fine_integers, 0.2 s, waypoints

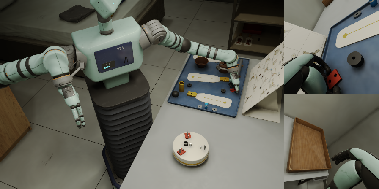R 471 -239 1282, 0 0 -100, 100 0 0, 81, tips 13 -10 103, 18 89 104, 3 90 105. L 202 653 806, 0 0 -100, -99 11 0, 23, tips 13 -15 91, 13 -63 92, 5 -37 62. Base. Camera 1167 -215 1938, -71 21 -67, 37 92 -10
47070,-23888,128176,22205,22193,10,8060,1260,-1033,10330,1784,8898,10428,338,8962,10528,20206,65274,80576,20996,-23351,27,2272,1317,-1471,9059,1344,-6322,9165,548,-3685,6238,0,0,0

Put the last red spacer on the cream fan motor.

47037,-23905,128185,22208,22195,34,8060,1258,-1031,10331,1784,8896,10429,337,8960,10529,20229,65263,80256,20998,-23352,9,1859,1384,-1670,9059,1394,-5835,9164,550,-3675,6189,1,-5,-3
